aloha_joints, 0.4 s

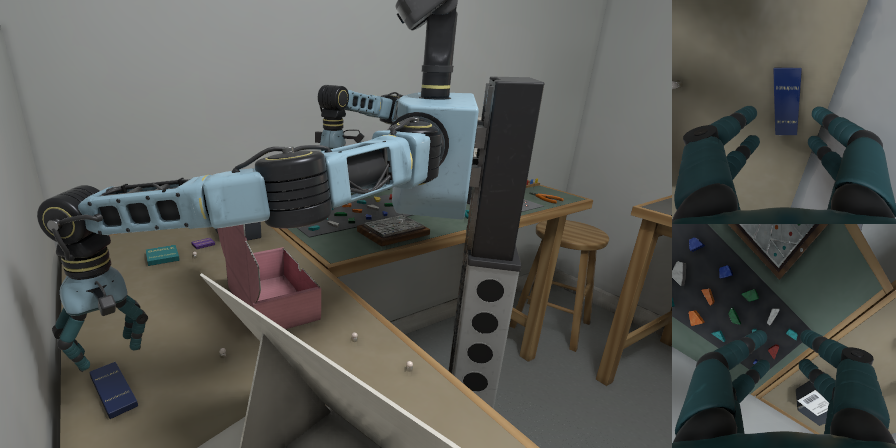R joints 77 69 -67 136 94 -101 -23, 339 -220 181, 0 -1 -100, 0 100 -1, 34, tips 19 -25 131, 19 25 131, -19 25 131, -19 -24 131. L joints 90 67 -100 60 95 -82 -133, 496 545 89, 0 0 -100, 57 82 -1, 56, tips 18 37 131, 19 -36 131, -19 -36 131, -19 36 131. Torso joints 670. Base. Camera 11 996 521, 23 -90 -37, -97 -26 1
[1.568, 1.177, -1.740, 1.052, 1.660, -1.425, -2.315, 0.50, 0.018, 0.037, 0.131, 0.019, -0.036, 0.131, -0.019, -0.036, 0.131, -0.019, 0.036, 0.131, 1.344, 1.197, -1.164, 2.375, 1.647, -1.771, -0.406, 0.30, 0.019, -0.025, 0.131, 0.019, 0.025, 0.131, -0.019, 0.025, 0.131, -0.019, -0.024, 0.131, 0.670, 0.000, 0.000, 0.000]

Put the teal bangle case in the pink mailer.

[1.392, 1.107, -1.736, 0.946, 1.698, -1.254, -2.357, 0.50, 0.018, 0.036, 0.131, 0.019, -0.036, 0.131, -0.019, -0.036, 0.131, -0.019, 0.036, 0.131, 1.343, 1.198, -1.164, 2.376, 1.648, -1.771, -0.405, 0.30, 0.019, -0.025, 0.131, 0.019, 0.026, 0.131, -0.019, 0.025, 0.131, -0.019, -0.025, 0.131, 0.670, 0.000, 0.000, 0.000]
